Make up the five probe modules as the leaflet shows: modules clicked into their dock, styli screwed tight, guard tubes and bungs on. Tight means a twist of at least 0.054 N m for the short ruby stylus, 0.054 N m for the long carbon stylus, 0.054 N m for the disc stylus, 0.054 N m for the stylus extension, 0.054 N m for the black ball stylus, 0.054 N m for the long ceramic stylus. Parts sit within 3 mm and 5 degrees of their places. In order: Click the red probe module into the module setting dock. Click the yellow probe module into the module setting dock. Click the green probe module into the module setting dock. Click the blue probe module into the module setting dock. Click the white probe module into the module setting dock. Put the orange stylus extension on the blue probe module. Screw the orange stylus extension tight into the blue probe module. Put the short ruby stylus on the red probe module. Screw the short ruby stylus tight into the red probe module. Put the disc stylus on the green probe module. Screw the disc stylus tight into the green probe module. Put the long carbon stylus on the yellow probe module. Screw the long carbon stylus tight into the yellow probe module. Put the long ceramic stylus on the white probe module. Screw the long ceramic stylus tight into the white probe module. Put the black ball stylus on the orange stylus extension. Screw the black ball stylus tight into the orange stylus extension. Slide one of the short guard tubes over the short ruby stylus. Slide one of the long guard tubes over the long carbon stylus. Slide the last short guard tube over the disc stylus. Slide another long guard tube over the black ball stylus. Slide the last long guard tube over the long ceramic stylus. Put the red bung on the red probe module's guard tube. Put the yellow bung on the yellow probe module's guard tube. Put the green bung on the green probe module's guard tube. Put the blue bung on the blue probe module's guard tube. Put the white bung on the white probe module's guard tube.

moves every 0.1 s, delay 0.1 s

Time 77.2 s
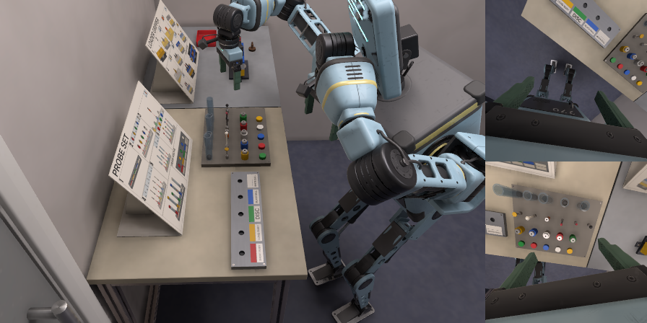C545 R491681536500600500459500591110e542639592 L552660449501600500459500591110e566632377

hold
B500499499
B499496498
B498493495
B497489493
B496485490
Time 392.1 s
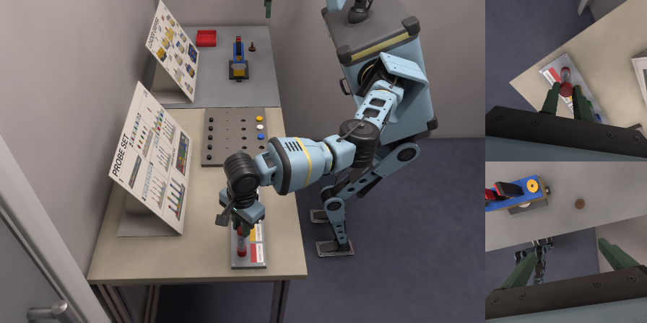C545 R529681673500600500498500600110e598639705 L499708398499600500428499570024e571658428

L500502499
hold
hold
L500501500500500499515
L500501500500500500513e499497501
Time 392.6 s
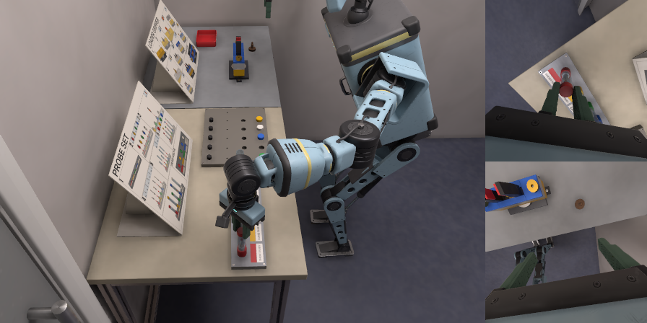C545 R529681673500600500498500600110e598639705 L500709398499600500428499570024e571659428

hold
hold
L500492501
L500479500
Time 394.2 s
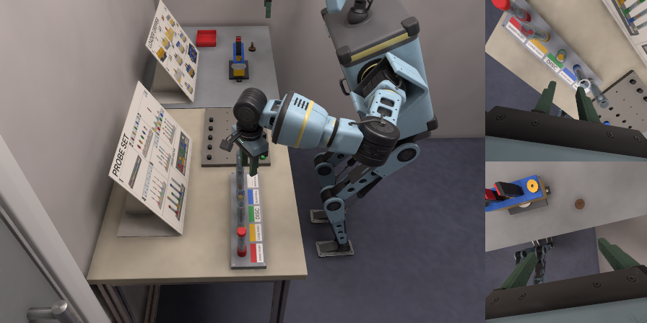C545 R529681673500600500498500600110e598639705 L505696448499600499449500586037e578653426

L506509556501508500500e487494507
L507509556501508499500e484493509
L506508556501508500500
L506509556501508500500
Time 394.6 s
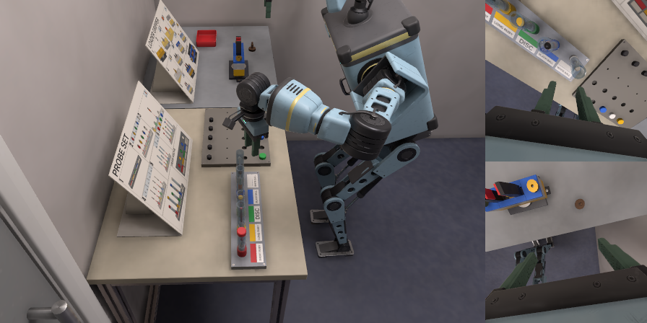C545 R529681673500600500498500600110e598639705 L508699472499600500460500592037e572650430

L506508556501509500500
L506508555500509500500
L506508555500508499500e472490523
L506508555501508499500e471490527
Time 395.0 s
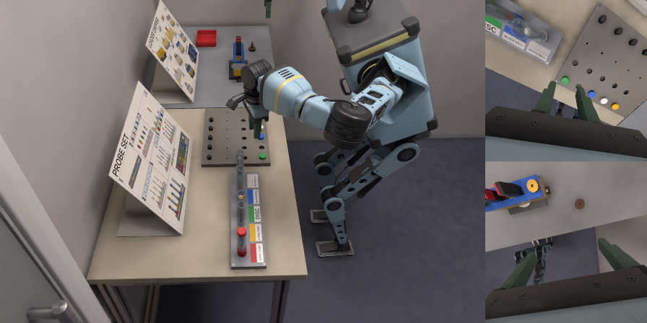C545 R529681673500600500498500600110e598639705 L511703496499600499472500596037e560647439

L506508555501509500500e471491530
L506508555501509500500
L506507555501508500500
L506508555501508500500
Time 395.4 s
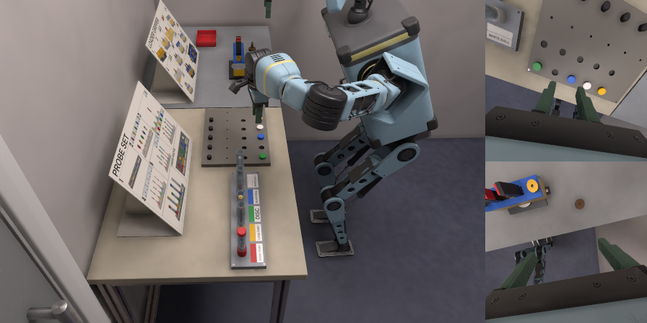C545 R529681673500600500498500600110e598639705 L514706520500600500484500599037e547644453

L506512552500508500500e474497541
L505518547500507500500
L504525536501505500500
L503532523501504500500
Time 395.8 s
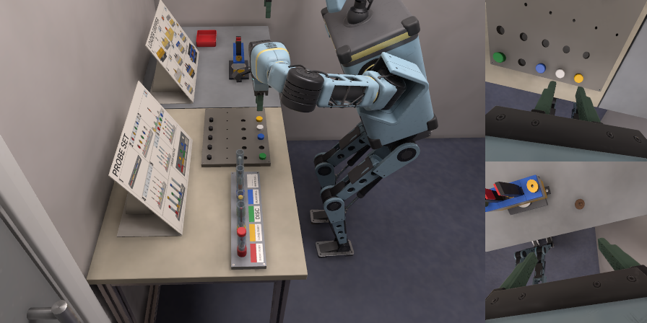C545 R529681673500600500498500600110e598639705 L516713541500600500495500600037e537645469

L501533512
L500529505
L500520501
L500509500
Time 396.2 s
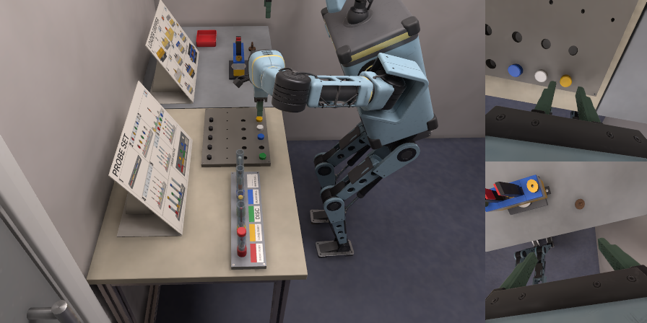C545 R529681673500600500498500600110e598639705 L517726546501600500498500600037e534652473

hold
hold
L500507499
L500513499e499502501
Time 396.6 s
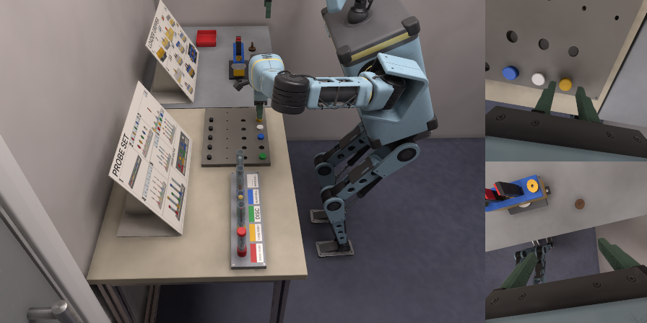C545 R529681673500600500498500600110e598639705 L517727546500600500498500600037e533653473

L501515499e499503501
L500511500e499504500
L500507500e499506499
Le499504501
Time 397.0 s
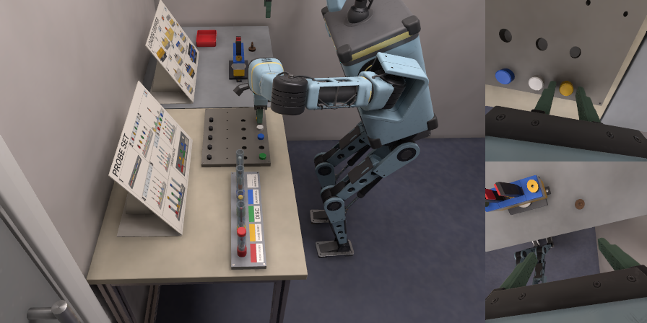C545 R529681673500600500498500600110e598639705 L517733545500600500498500600037e533655473

hold
L500500500500500500463
hold
L500500500
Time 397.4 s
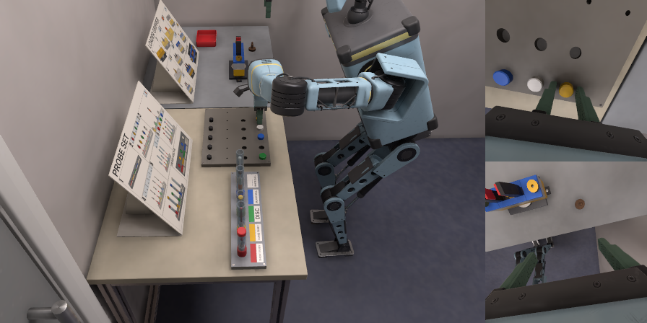C545 R529681673500600500498500600110e598639705 L517733546500600500498500600025e533655473

hold
L500497500
L500486500
L500473498
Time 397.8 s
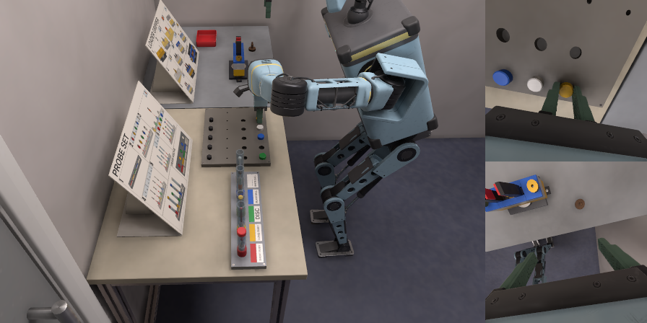C545 R529681673500600500498500600110e598639705 L517732546500600500498500600024e533654473

L499461491500499500500
L497456481500498500500e515475480
L495463467500496500500
L495475455500495500500
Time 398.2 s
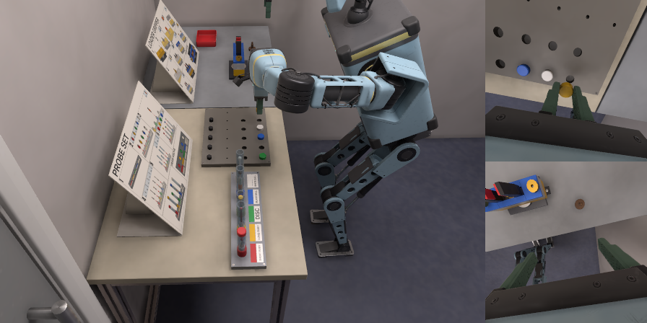C545 R529681673500600500498500600110e598639705 L516716540500600501495499600024e539645465

L494484448500494500500
L493488446499494500500
L493490446499493500500e528501466
L493490447499493500500e529502468
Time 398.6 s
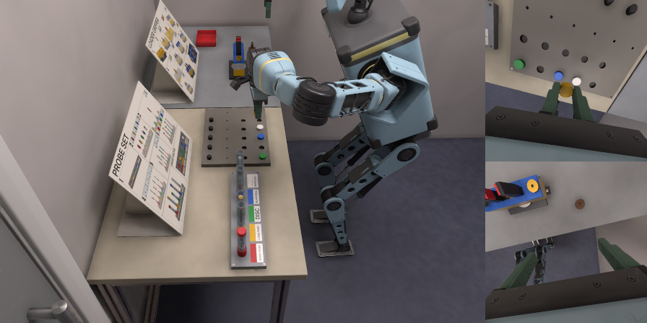C545 R529681673500600500498500600110e598639705 L513709518500600501487499599024e551646447

L493489447499494500500e529503471
L493489446500494500500e530504473
L493490446500493500500
L493490447499493500500
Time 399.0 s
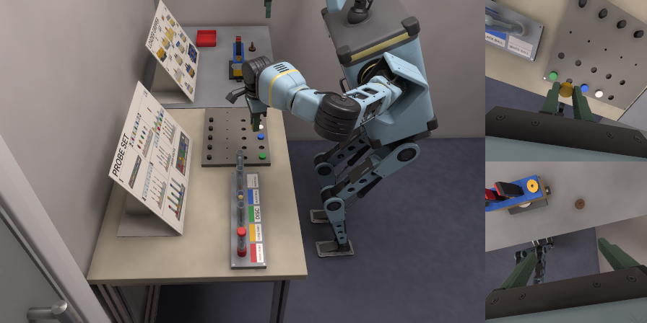C545 R529681673500600500498500600110e598639705 L510704495499600501477499597024e564648435

L493490447499494500500
L493490446499494500500
L493490446499493500500e520504488
L494489447500493500500e517502491
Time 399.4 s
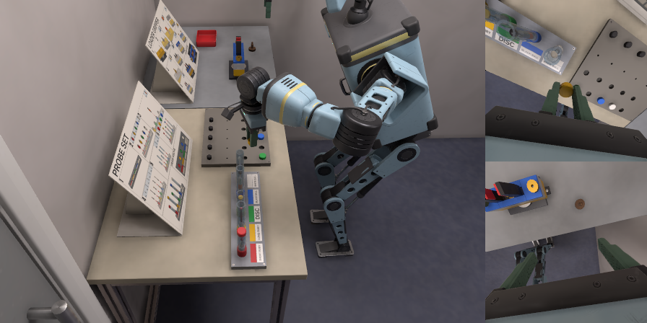C545 R529681673500600500498500600110e598639705 L507700472499600501468499595024e573651429

L494489447500494500500e513503493
L493490447499494500500e509504495
L493490447499494500500e506501497
L493490446499493500500e505501498
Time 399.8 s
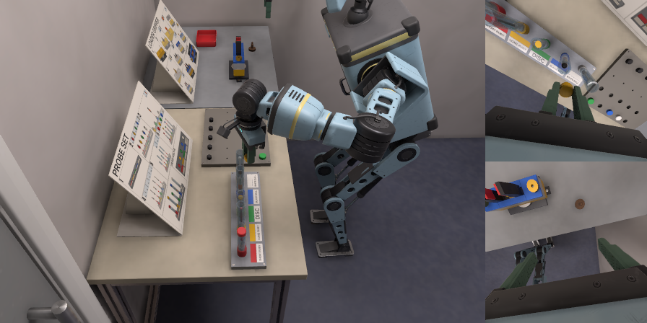C545 R529681673500600500498500600110e598639705 L504695449499600501459499591024e578652426

L493489447500493500500e500500500
L493491448500494500500e497498502
L493495449499494500500e493496504
L493501455499494500500
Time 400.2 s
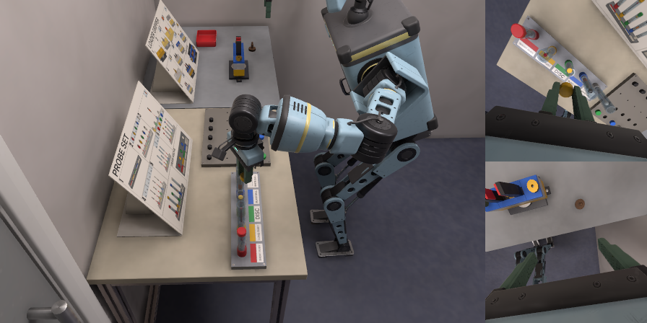C545 R529681673500600500498500600110e598639705 L501691426499600501450498587024e577652427

L495511471
L498518487
L499513497
L499505500
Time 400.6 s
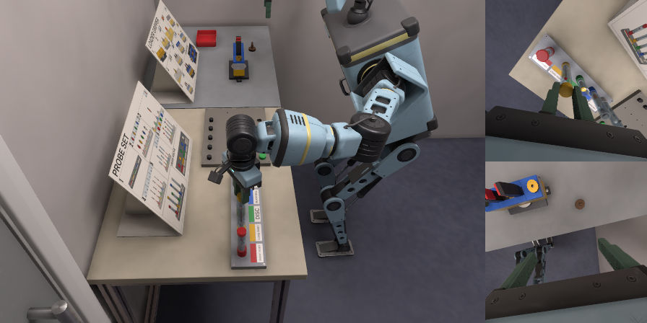C545 R529681673500600500498500600110e598639705 L500696415500600501447499585024e576653427

hold
hold
L499503501
L499506501500499500500
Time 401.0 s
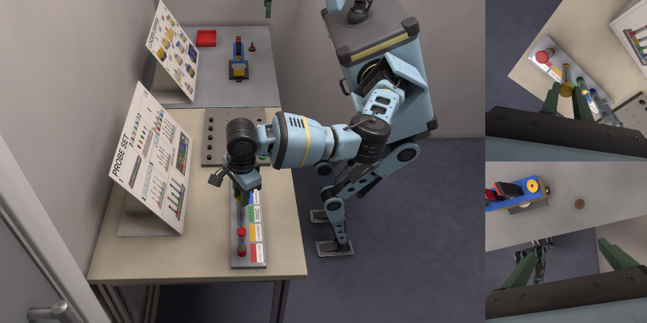C545 R529681673500600500498500600110e598639705 L499697415499600500447499585024e575653427

L500509501
L500509500
L500506499
hold
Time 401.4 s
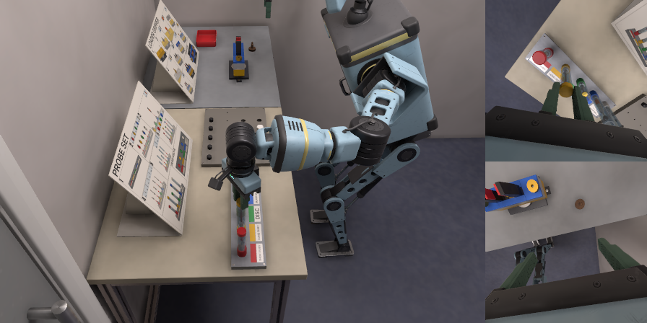C545 R529681673500600500498500600110e598639705 L499700415499600500446499584024e576655427

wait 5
L500501500
hold
hold
L500501499500500500515
L500501499500500500513
hold
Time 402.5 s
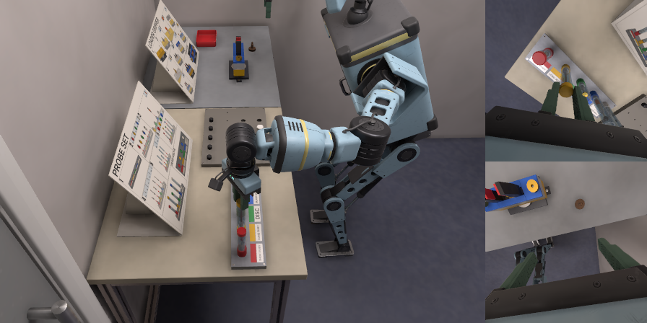C545 R529681673500600500498500600110e598639705 L499700415499600501446499584038e576655427

hold
L501493502
L501480503500501500500
L503475513500503500500
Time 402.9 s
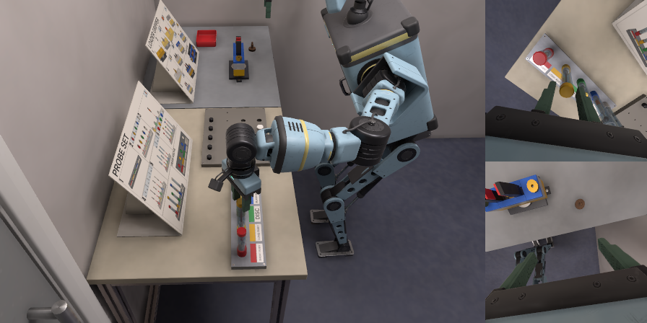C545 R529681673500600500498500600110e598639705 L500698415499600501446499584037e576654427

L507480530500506500500
L510492543499509500500
L511506548500510500500e511501495
L512515550500510500500
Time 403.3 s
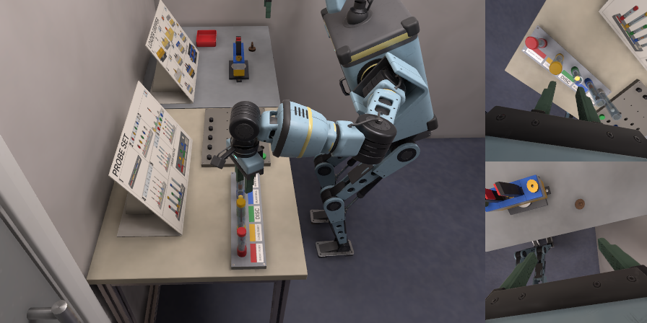C545 R529681673500600500498500600110e598639705 L503692429499600499455500589037e580653425

L512518550501509500500
L512519551501510499500
L512518551501510499500
L512519550501510500500
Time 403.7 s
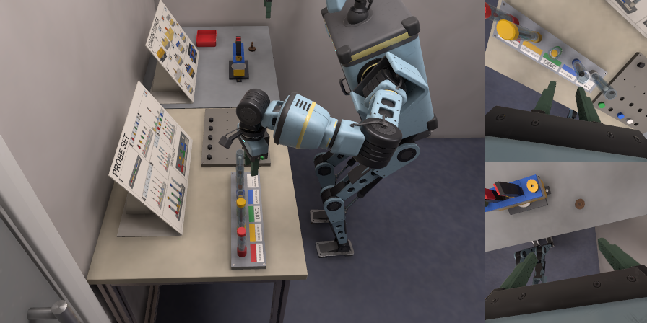C545 R529681673500600500498500600110e598639705 L508699450499600500469500595037e580655425

L511518550501510500500e492496504
L512518550501510499500
L512517550500510500500
L512519549500509500500
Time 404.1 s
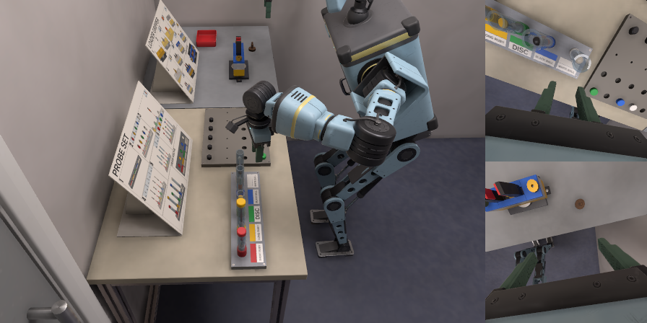C545 R529681673500600500498500600110e598639705 L513707472500600500483500598037e575654427

L511520547501509500500
L509524540501508500500
L507530530501506500500e483503509
L504532518501504500500e488505506
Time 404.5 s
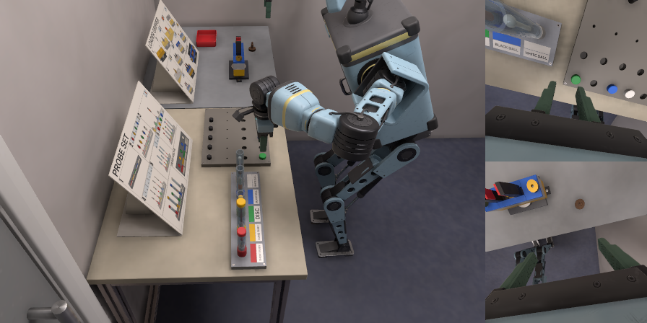C545 R529681673500600500498500600110e598639705 L518717490500600500495500600037e567654432

L502528508
L501520503
hold
hold
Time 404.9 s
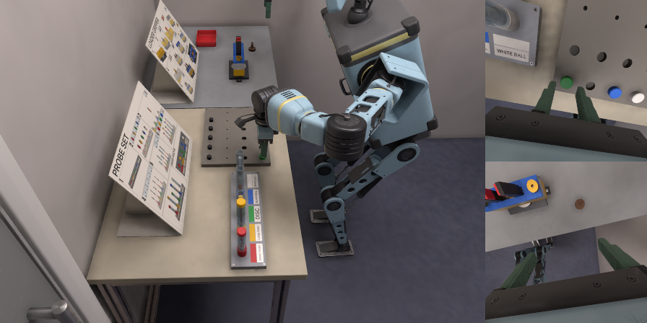C545 R529681673500600500498500600110e598639705 L519727494500600501497499600037e564657433

L500499500500500500500
hold
hold
L499507499
L498513499
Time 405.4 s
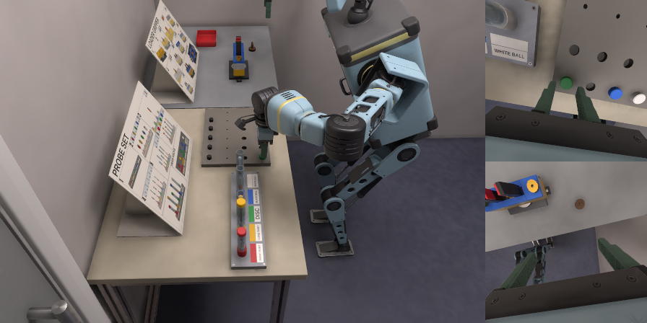C545 R529681673500600500498500600110e598639705 L519727494500600501497499600037e564657433

L499515500
L500512500
L500507500
hold
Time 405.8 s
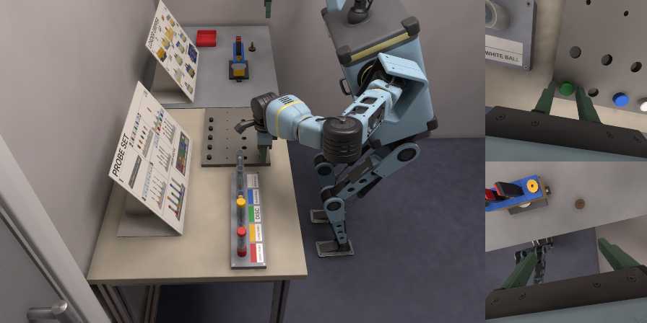C545 R529681673500600500498500600110e598639705 L518733494500600501498499600037e563659433

L500500500
L500500500500500500463
hold
hold
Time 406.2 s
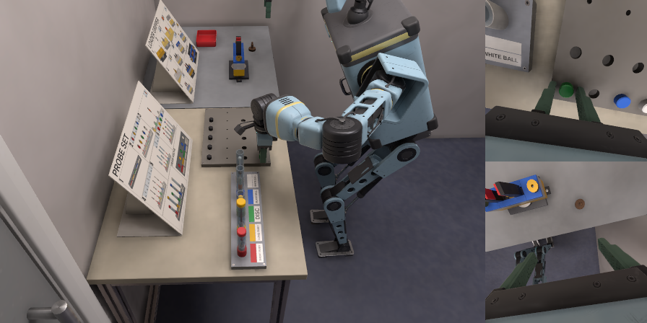C545 R529681673500600500498500600110e598639705 L518733494500600501497499600025e563659433

hold
L500498500
L500487500
L499474499
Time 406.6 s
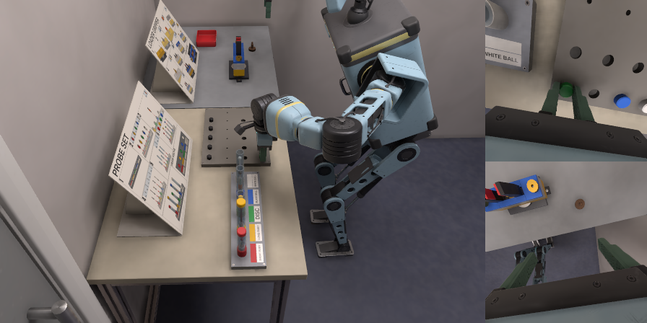C545 R529681673500600500498500600110e598639705 L518732494500600501497499600024e564659433

L498461496e507483499
L497454490500499499500
L494456479500497499500
L491464467500495500500
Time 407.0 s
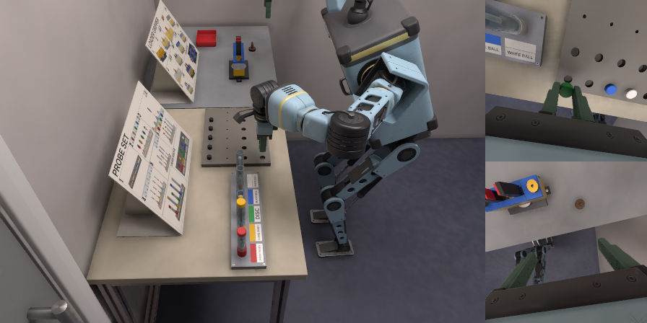C545 R529681673500600500498500600110e598639705 L517715491500600501496499600024e568653431

L488473458499494500500
L486479454499494500500
L485483453499494500500e515498493
L485483453500494500500
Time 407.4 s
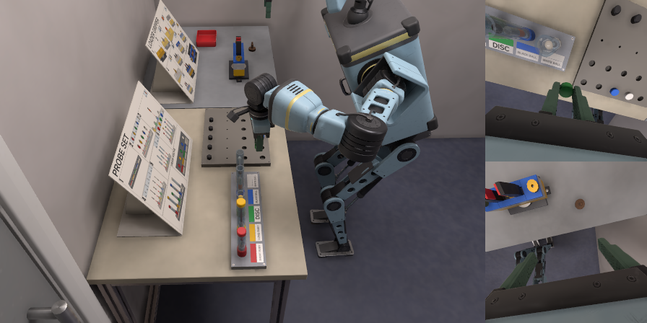C545 R529681673500600500498500600110e598639705 L512704473500600501488499599024e576653427

L486482453499493500500
L486483453499493500500
L486483453499494500500
L486485453500494500500
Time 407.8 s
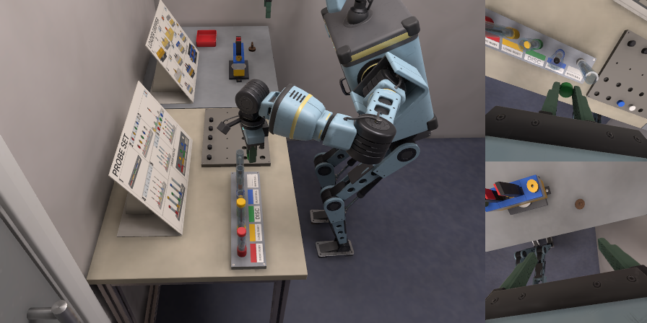C545 R529681673500600500498500600110e598639705 L505696452500600501478499598024e578653426

L486493456499494501500
L488504461499494501500
L491517473e496501501
L495526485500498500500
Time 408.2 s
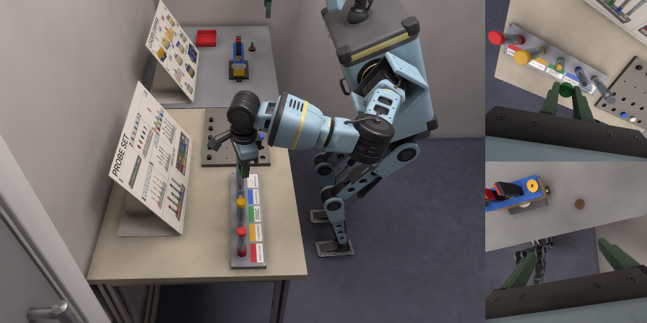C545 R529681673500600500498500600110e598639705 L500695434499600501470499595024e576653427

L498526494
L500522498
L500513500
hold
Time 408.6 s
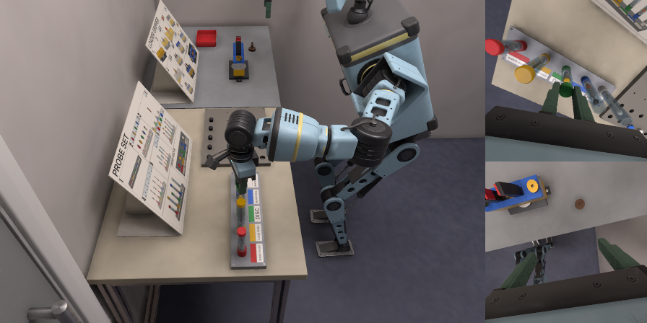C545 R529681673500600500498500600110e598639705 L499705432499600501469499595024e577656426

hold
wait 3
L500499501
hold
hold
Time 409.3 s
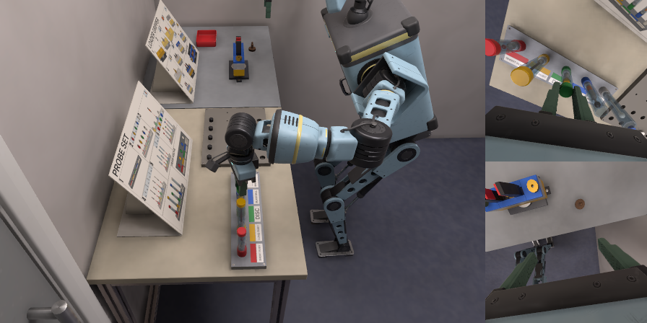C545 R529681673500600500498500600110e598639705 L499705432499600501469499595024e577656426

hold
L499503501
L499507501
L500509500
L501508500
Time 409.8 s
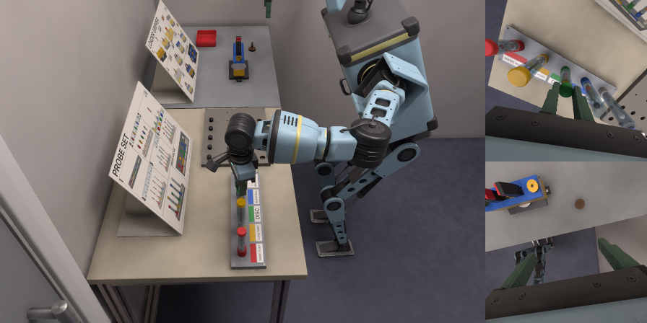C545 R529681673500600500498500600110e598639705 L499707432499600501469499595024e577656426

L501505500
hold
hold
hold
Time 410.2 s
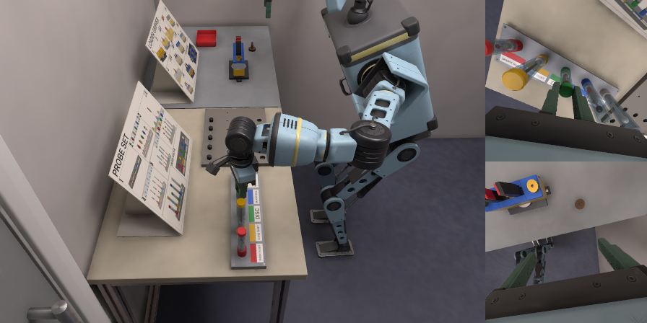C545 R529681673500600500498500600110e598639705 L499709432499600501469499595024e577657426

L500500500499500500515
L500500500499500500513
hold
hold
L500493500
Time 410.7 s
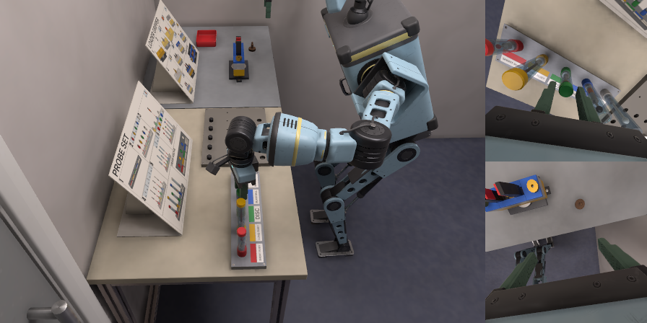C545 R529681673500600500498500600110e598639705 L499709432499600500469500595037e577657426

L500480500
L500466503
L501456509500501500500
L504464522500502500500
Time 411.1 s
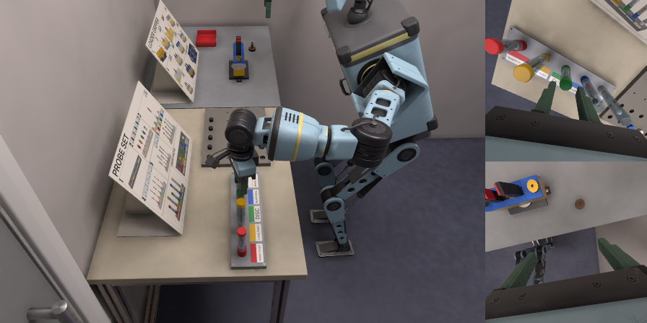C545 R529681673500600500498500600110e598639705 L499699433499600500469500595037e576653427

L508484537500504499500e500491502
L510502548500505499500e500495501
L510513551500505500500e498499501
L510518550501505500500e495501502
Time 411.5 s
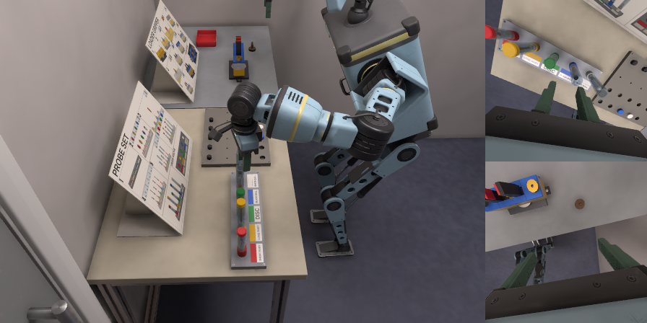C545 R529681673500600500498500600110e598639705 L503693450499600500475500597037e576651427

L510519550501505500500
L510519550501504500500
L511519550500504500500
L510518550500505500500e483497510
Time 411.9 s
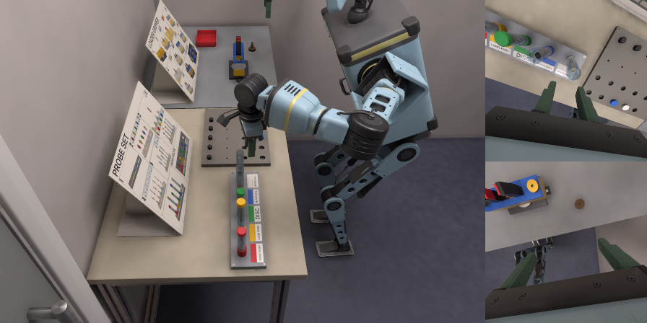C545 R529681673500600500498500600110e598639705 L507701471499600500481500598037e571651429

L510518550501505500500e480496513
L510519550501505499500e478495515
L510519550501505499500
L510518550501505500500
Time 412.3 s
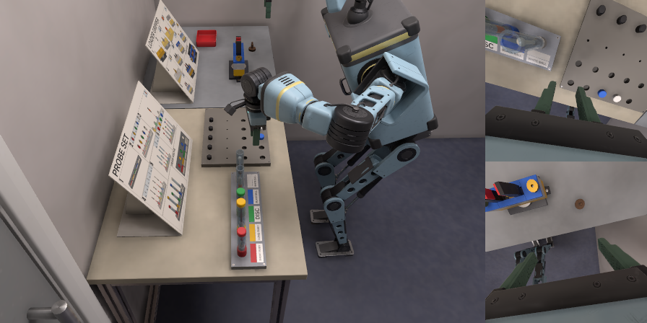C545 R529681673500600500498500600110e598639705 L512709493500600500489500599037e562649436

L510519550501505500500
L510521547501504500500e472500526
L509524542500504500500
L506525531500503500500
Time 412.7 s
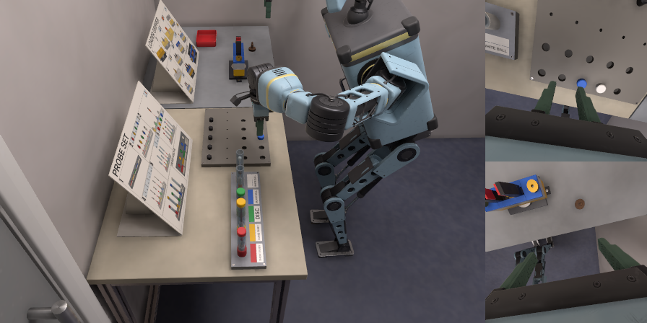C545 R529681673500600500498500600110e598639705 L516718513500600500495500600037e550650447

L503525517
L501519505
hold
L500501500
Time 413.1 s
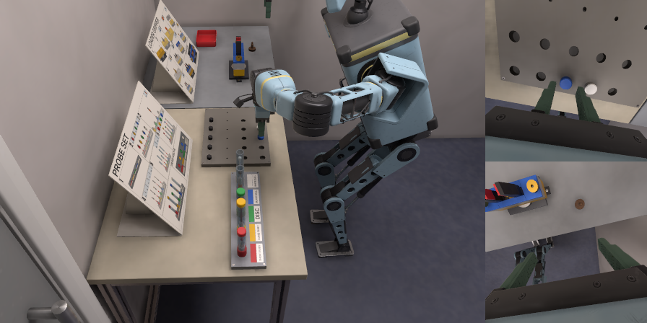C545 R529681673500600500498500600110e598639705 L518727520500600500497500600037e546653450

hold
hold
L500507500
L500513500501501500500
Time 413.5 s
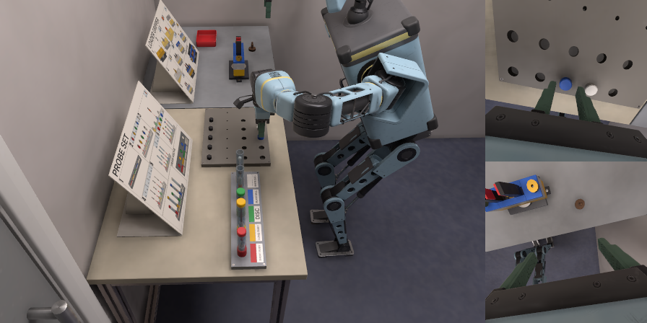C545 R529681673500600500498500600110e598639705 L518728520500600500497500600037e546654450

L500515500
L500512499500500500500
hold
L500502500
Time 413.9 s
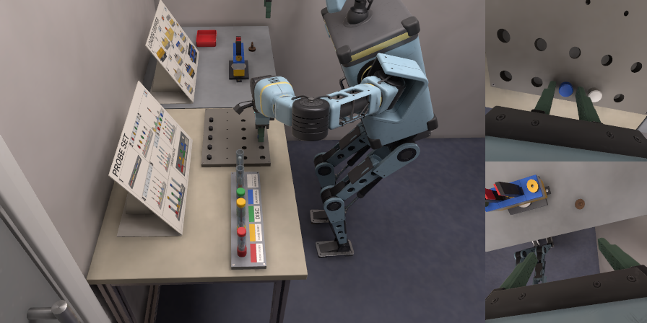C545 R529681673500600500498500600110e598639705 L518733520500600500498500600037e545657450

hold
L500500500500500500463
hold
hold
hold
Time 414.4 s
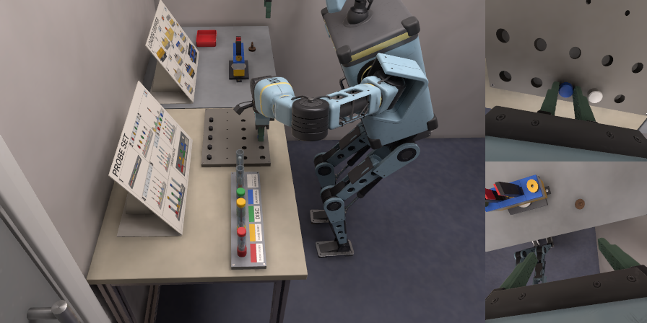C545 R529681673500600500498500600110e598639705 L518733520500600500498500600024e545657450

L500493499e502492498
L499479497
L496469486500499500500
L492467469
